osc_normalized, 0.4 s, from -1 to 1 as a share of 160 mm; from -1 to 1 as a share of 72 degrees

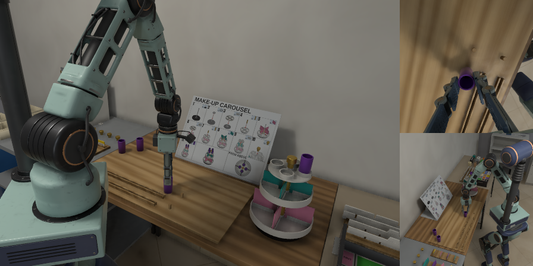R 297 301 76, 1 0 -100, -25 -97 0, 32. Base. Camera 159 -562 639, 25 88 -40, 97 -26 5

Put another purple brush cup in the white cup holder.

[0.103, -0.025, 0.250, 0.000, 0.000, 0.000, 1.00, 0.000, 0.000, 0.000]
